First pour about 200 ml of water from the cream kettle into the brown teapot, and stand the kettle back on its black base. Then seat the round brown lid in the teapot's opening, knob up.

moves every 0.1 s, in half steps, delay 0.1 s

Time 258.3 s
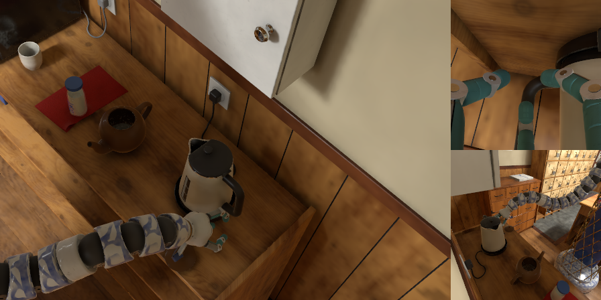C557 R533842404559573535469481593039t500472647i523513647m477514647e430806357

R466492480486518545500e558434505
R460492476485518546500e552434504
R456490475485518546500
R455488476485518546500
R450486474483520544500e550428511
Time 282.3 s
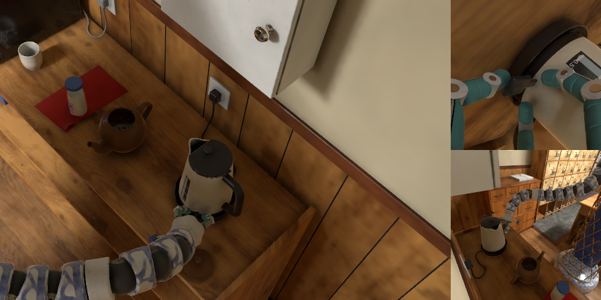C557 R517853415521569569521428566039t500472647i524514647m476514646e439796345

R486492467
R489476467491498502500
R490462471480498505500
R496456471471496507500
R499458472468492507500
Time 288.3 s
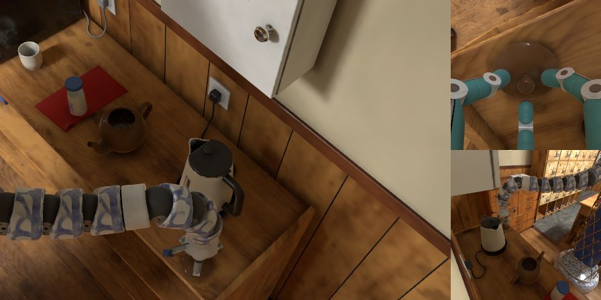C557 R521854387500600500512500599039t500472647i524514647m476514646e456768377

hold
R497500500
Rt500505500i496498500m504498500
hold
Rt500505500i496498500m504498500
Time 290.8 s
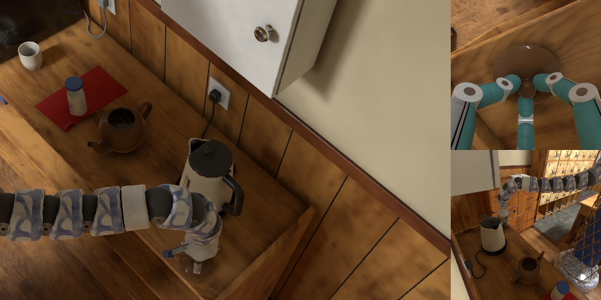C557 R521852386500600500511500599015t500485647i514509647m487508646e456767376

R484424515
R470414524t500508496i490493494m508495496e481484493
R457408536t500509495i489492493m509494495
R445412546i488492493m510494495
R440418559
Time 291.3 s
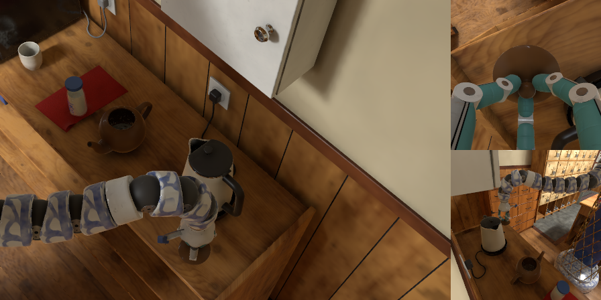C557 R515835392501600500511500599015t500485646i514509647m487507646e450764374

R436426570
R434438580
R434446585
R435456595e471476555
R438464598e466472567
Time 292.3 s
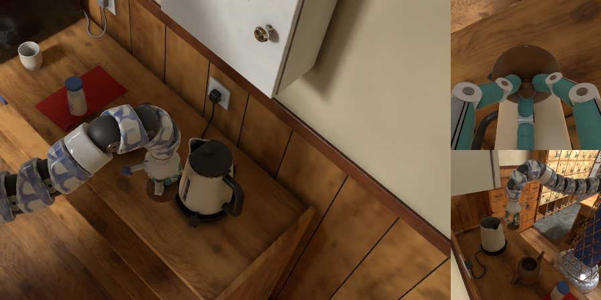C557 R491818429500600500511500599015t500485646i514509647m487507646e436755394

R446488607
R446492607
R447494609
R450494606
R451494608
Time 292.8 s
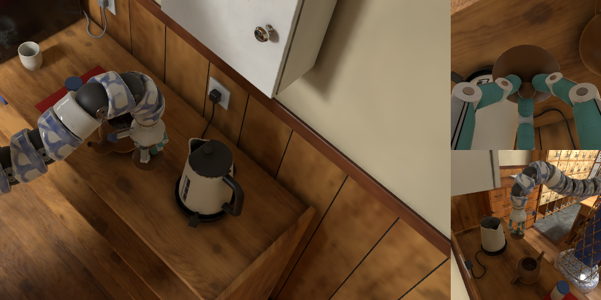C557 R481817451500600500511500599015t500485646i514509647m487507646e429754411

R455496599e459474598
R460498587e450458598
R466498567e453452585
R473494551e465462563
R483498529
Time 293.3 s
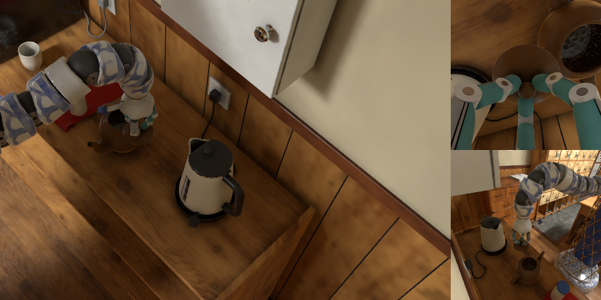C557 R474817467499600500511500599015t500485646i514509647m487507646e422748427

hold
R496498504
hold
hold
hold
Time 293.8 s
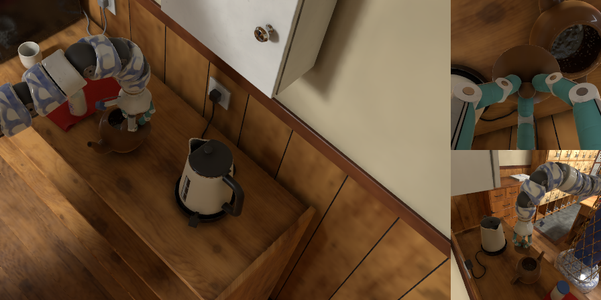C557 R473817470500600500511500599015t500485646i514509647m487507646e419746431

R497498500
hold
hold
hold
hold
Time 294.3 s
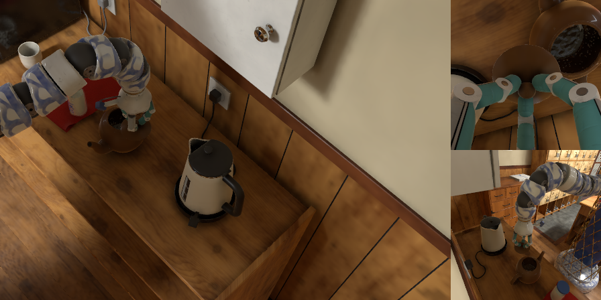C557 R473817470500600500511500599015t500485646i514509647m487507646e419746431

hold
hold
hold
hold
hold
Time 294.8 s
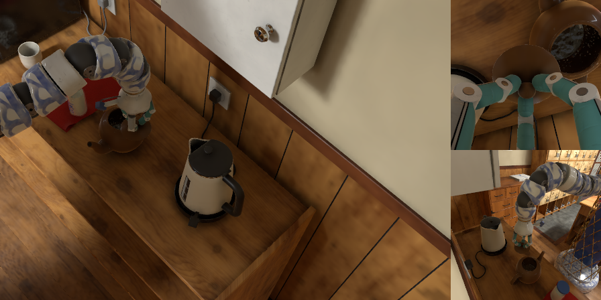C557 R473817470500600500511500599015t500485646i514509647m487507646e419746431

hold
hold
hold
hold
hold
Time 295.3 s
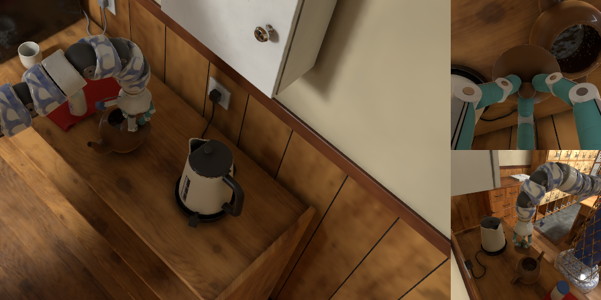C557 R473817470500600500511500599015t500485646i514509647m487507646e419746431

hold
hold
hold
hold
hold
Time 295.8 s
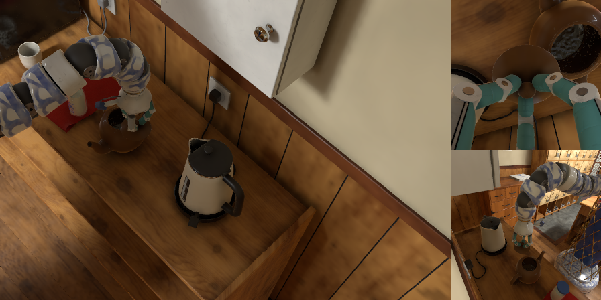C557 R473817470500600500511500599015t500485646i514509647m487507646e419746431

hold
hold
hold
Ri489491494m509494495
hold
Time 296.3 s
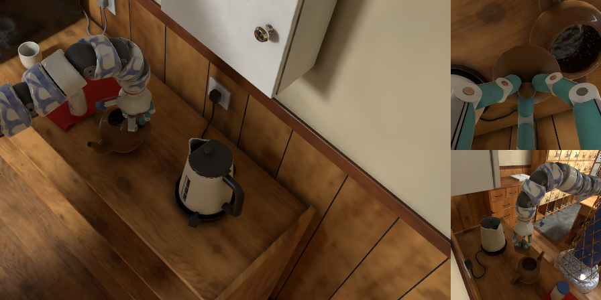C557 R473817470500600500511500599015t500485646i514508647m487507646e419746431

hold
hold
hold
hold
hold
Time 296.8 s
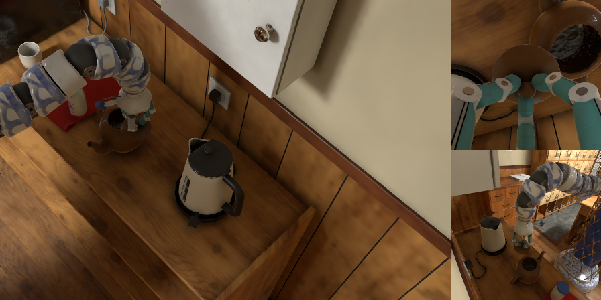C557 R473817470500600500511500599015t500485646i514508647m487507646e419746431

hold
hold
hold
hold
hold
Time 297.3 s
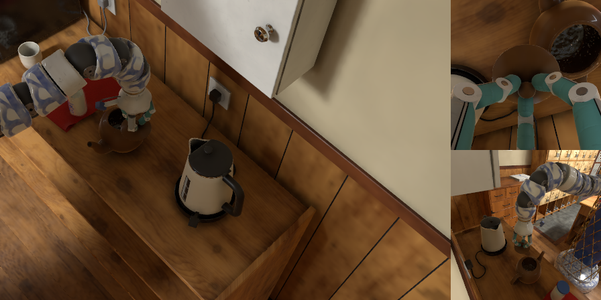C557 R473817470500600500511500599015t500485646i514508647m487507646e419746431

hold
hold
hold
hold
hold
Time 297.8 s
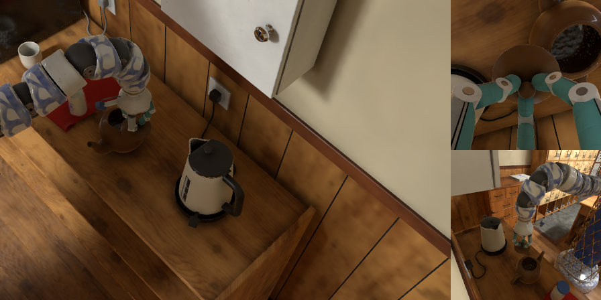C557 R473817470500600500511500599015t500485646i514508647m487507646e419746431

Rt501509496i488492493m508493495
hold
hold
hold
hold
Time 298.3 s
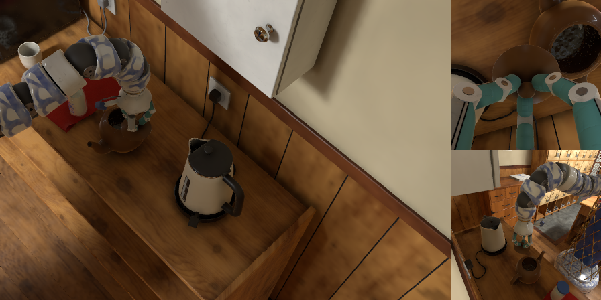C557 R473817470500600500511500599015t500485647i514508647m486506646e419746431

hold
hold
hold
hold
hold
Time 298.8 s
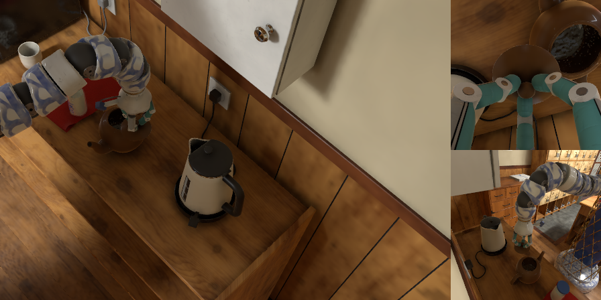C557 R473817470500600500511500599015t500485647i514508646m486506646e419746431

hold
Rt501509496m509495496
hold
hold
hold
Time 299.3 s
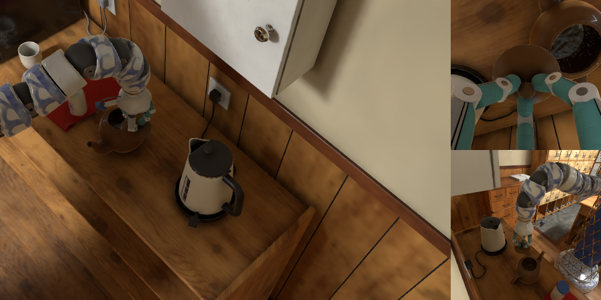C557 R473817470500600500511500599015t500485647i514508647m487507646e419746431

hold
hold
hold
hold
hold
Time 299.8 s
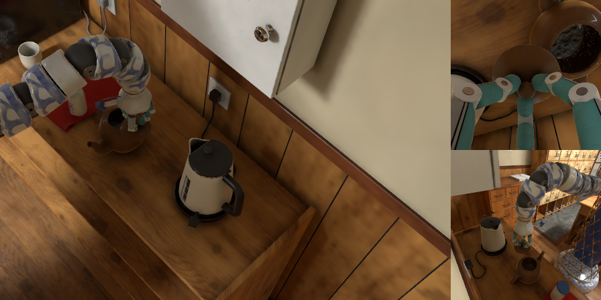C557 R473817470500600500511500599015t500485647i514508647m487507646e419746431

hold
hold
hold
hold
hold
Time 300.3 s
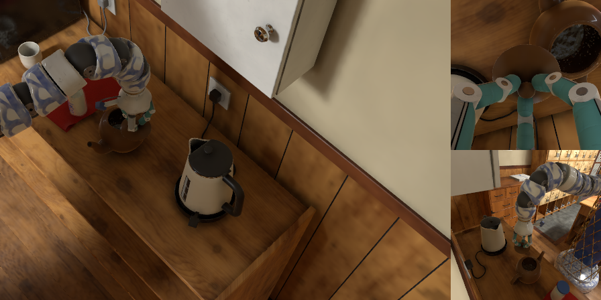C557 R473817470500600500511500599015t500485647i514508647m487507646e419746431

R494500487
R492504470499500499500
R486508445
R484510431
R485512433
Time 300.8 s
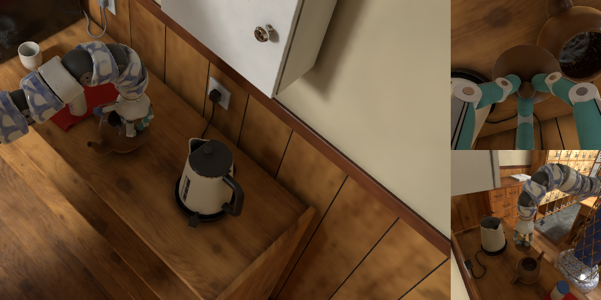C557 R472818463500600500511500599015t500485647i514508647m487507646e417748424

R490512444e502524442
R492510458e519534437
R492514461e531544427
R489514461e534544424
R487528455e536550417
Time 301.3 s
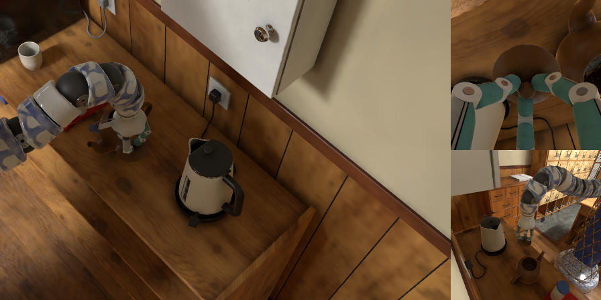C557 R471821453501600500511500599015t500485647i514508647m487507646e420755410

R486544451e536558411
R488568444e536572409
R486584448e530582417
R487598455t501510495e517584434
R490604471e501576462
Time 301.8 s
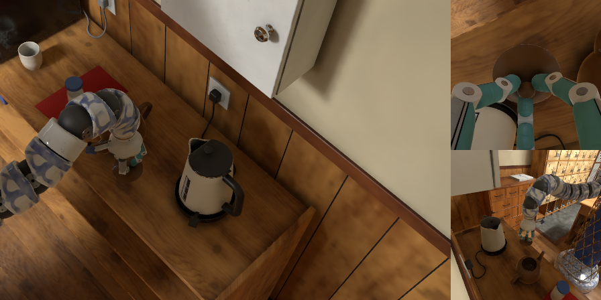C557 R469835443501600499511501599015t500485647i514508647m487507646e426769393

R493604483t501507497i492495496m505496497e494570484
R495590491t501508497i491494496m506495497
R496570496t501509496i490493494m507494496
R499546499t501510495i489492493m509494495
R497530500t501510495
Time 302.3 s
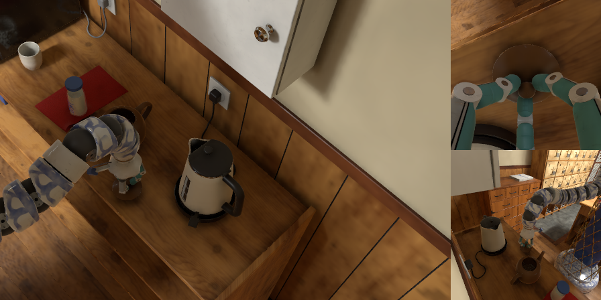C557 R468853441500600500511500599015t500485647i514508646m486507646e424780391

R496518498t501510495i489492494
R497510500t501506498i493495497m505496498
R497504500t500501500i499499500m501499500
Rt500498500i501501500m498501500
Rt500496500i503502500m497502500
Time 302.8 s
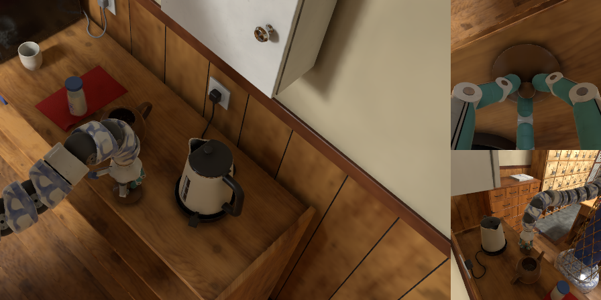C557 R468855441500600500511500599017t500484647i515509647m486507647e424782391

Rt500492499i507504499m493504499
Rt500485499i513507499m487508499
Rt500489500i510505500m490506500
Ri506503500
R497498500m498502501
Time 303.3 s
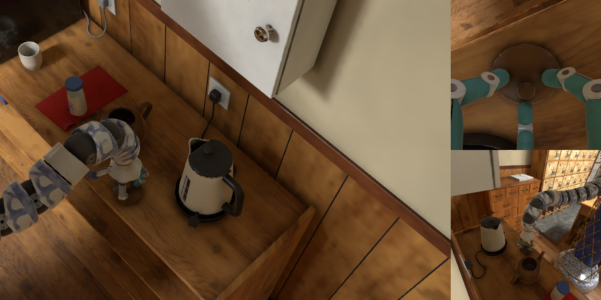C557 R468855441500600500511500599044t500470647i526515646m474514646e424782391

hold
hold
hold
hold
R497496500
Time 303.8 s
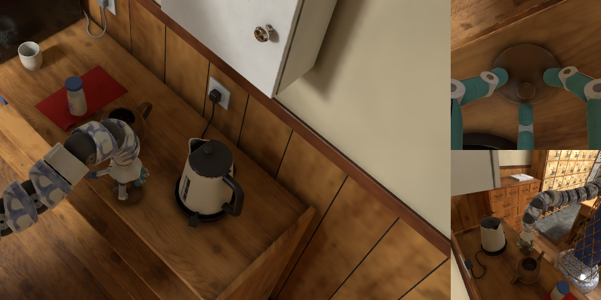C557 R468856441500600500511500599045t500470647i526515646m473515647e424782391

hold
hold
hold
hold
hold
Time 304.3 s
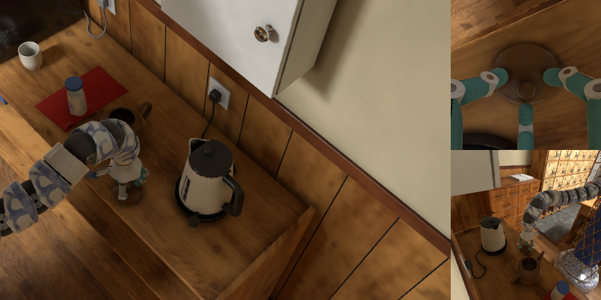C557 R468855441500600500511500599045t500470647i526515646m473515647e424782391

hold
hold
hold
hold
hold
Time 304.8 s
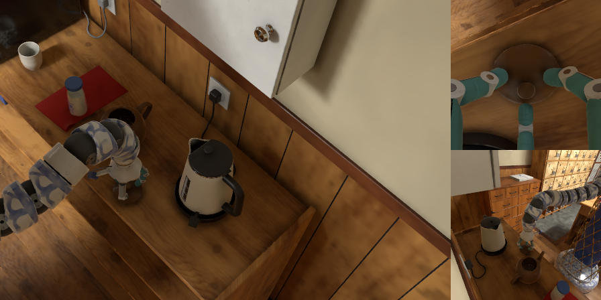C557 R468855441500600500511500599045t500470647i526515646m473515647e424782391

hold
hold
hold
hold
hold
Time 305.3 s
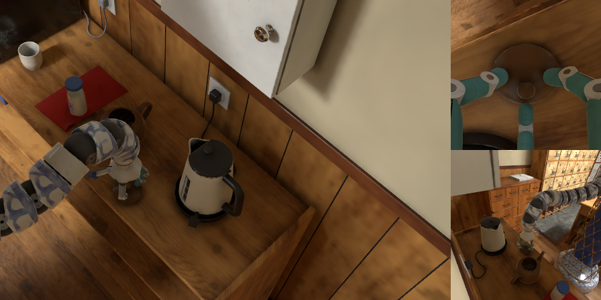C557 R468855441500600500511500599045t500470647i526515646m473515647e424782391

hold
hold
hold
hold
hold
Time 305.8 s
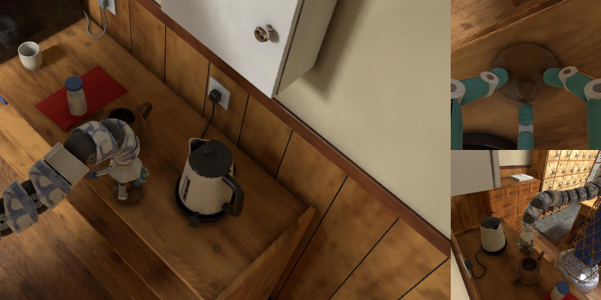C557 R468855441500600500511500599045t500470647i526515646m473515647e424782391

hold
hold
hold
hold
hold
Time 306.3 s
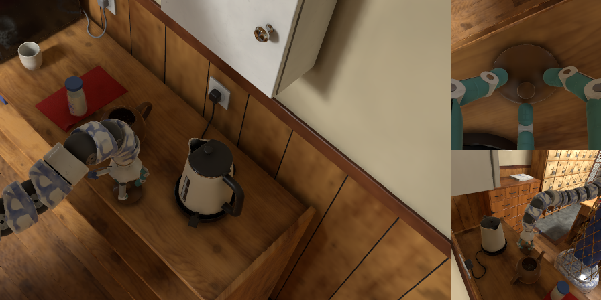C557 R468855441500600500511500599045t500470647i526515646m473515647e424782391

hold
hold
hold
hold
hold
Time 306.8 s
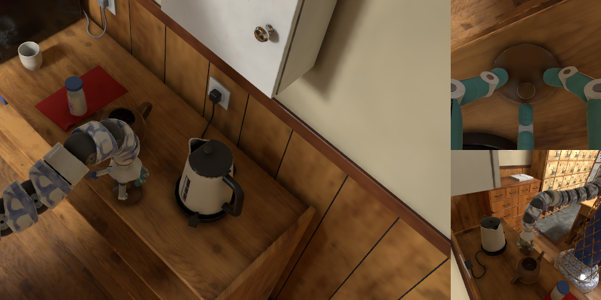C557 R468855441500600500511500599045t500470647i526515646m473515647e424782391

hold
hold
hold
hold
hold
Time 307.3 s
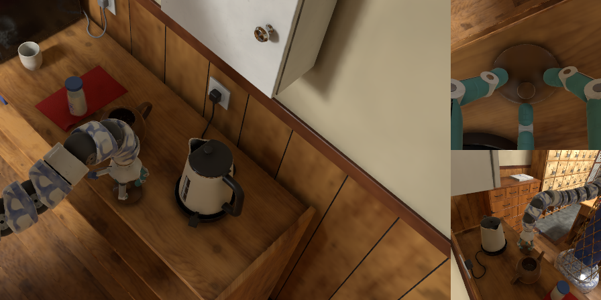C557 R468855441500600500511500599045t500470647i526515646m473515647e424782391

hold
hold
hold
hold
hold
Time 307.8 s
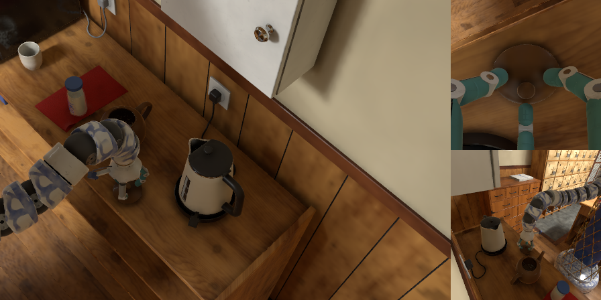C557 R468855441500600500511500599045t500470647i526515646m473515647e424782391

hold
hold
hold
hold
hold
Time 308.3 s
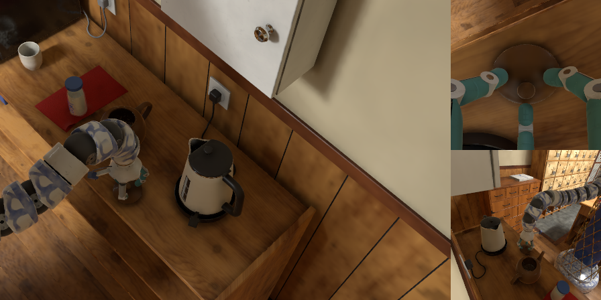C557 R468855441500600500511500599045t500470647i526515646m473515647e424782391

hold
hold
hold
hold
hold
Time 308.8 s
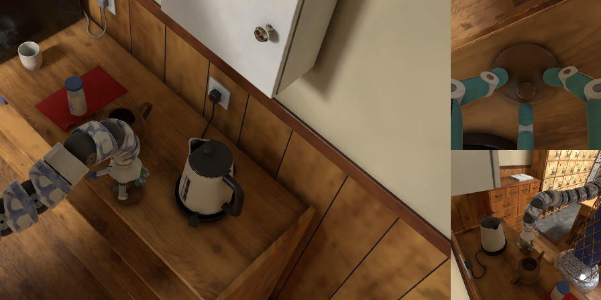C557 R468855441500600500511500599045t500470647i526515646m473515647e424782391

hold
hold
hold
hold
hold
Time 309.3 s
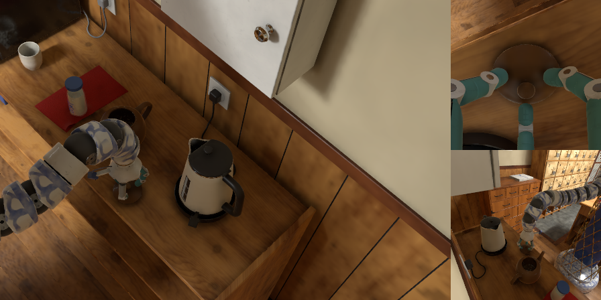C557 R468855441500600500511500599045t500470647i526515646m473515647e424782391

hold
hold
hold
hold
hold
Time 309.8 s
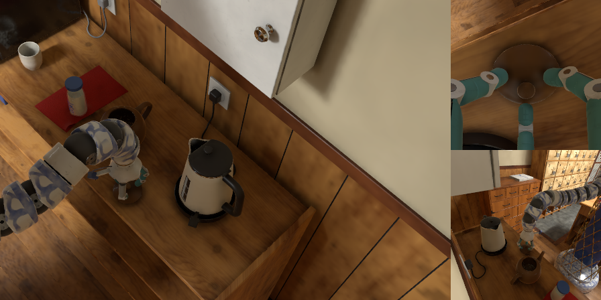C557 R468855441500600500511500599045t500470647i526515646m473515647e424782391

hold
hold
hold
hold
hold
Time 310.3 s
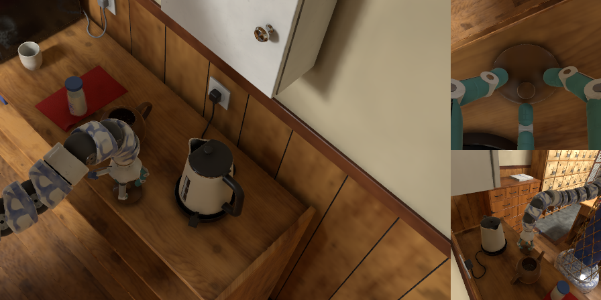C557 R468855441500600500511500599045t500470647i526515646m473515647e424782391

hold
hold
hold
hold
hold
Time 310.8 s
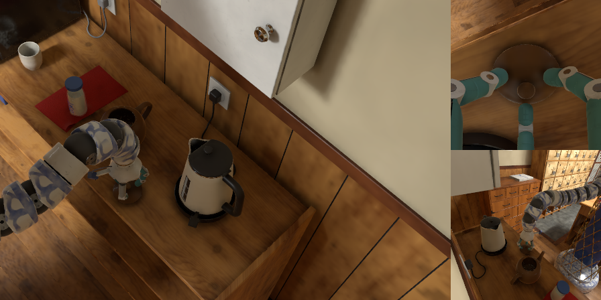C557 R468855441500600500511500599045t500470647i526515646m473515647e424782391

hold
hold
hold
hold
hold
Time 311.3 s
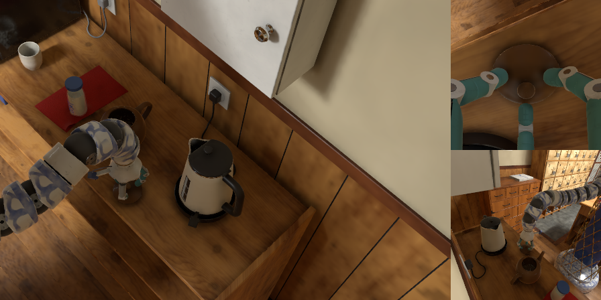C557 R468855441500600500511500599045t500470647i526515646m473515647e424782391

hold
hold
hold
hold
hold
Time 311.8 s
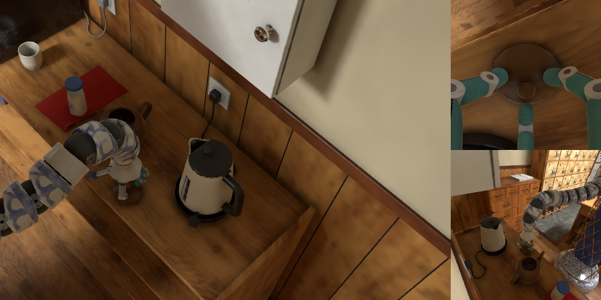C557 R468855441500600500511500599045t500470647i526515646m473515647e424782391

hold
hold
hold
hold
hold
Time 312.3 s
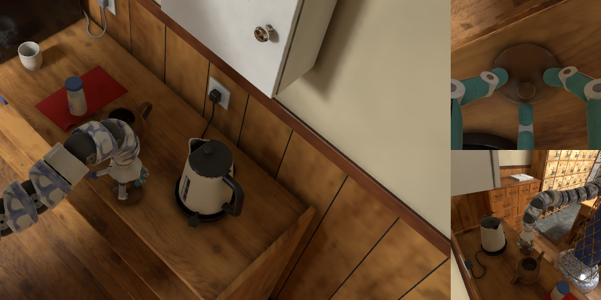C557 R468855441500600500511500599045t500470647i526515646m473515647e424782391

hold
hold
hold
hold
hold
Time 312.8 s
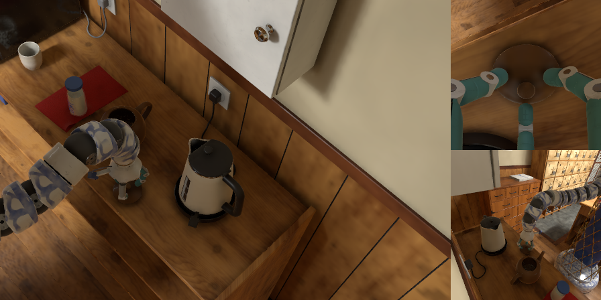C557 R468855441500600500511500599045t500470647i526515646m473515647e424782391

hold
hold
hold
hold
hold
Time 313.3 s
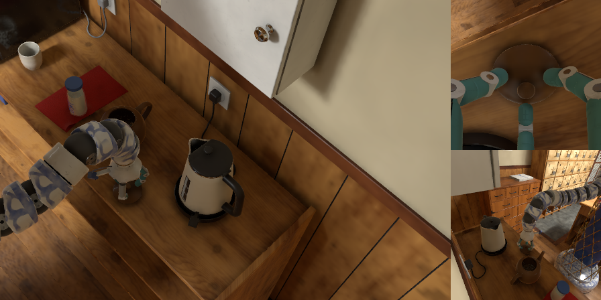C557 R468855441500600500511500599045t500470647i526515646m473515647e424782391

hold
hold
hold
hold
hold
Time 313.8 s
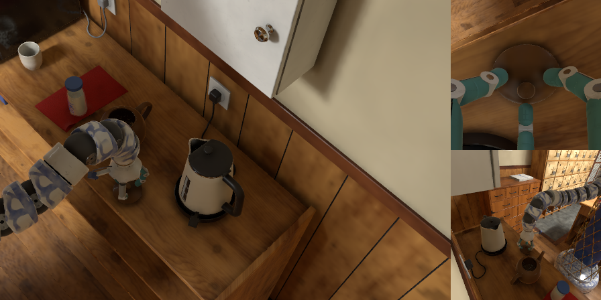C557 R468855441500600500511500599045t500470647i526515646m473515647e424782391

hold
hold
hold
hold
hold
